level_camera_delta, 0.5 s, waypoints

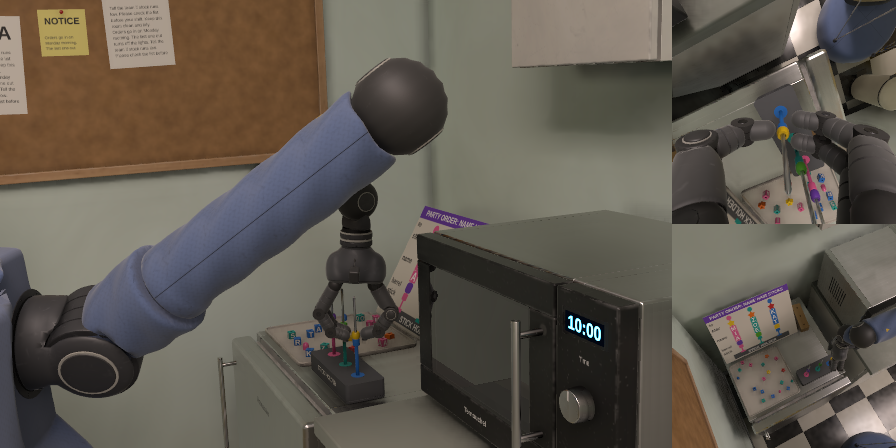R 13 480 1423, -6 100 0, -99 -6 12, 18, tips 0 -22 158, 15 18 160, -15 19 160. Base. Camera 597, -1 18 98, 100 5 0

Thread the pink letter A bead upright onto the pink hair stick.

R501475500500500500501i500501500m500500500 B500500500
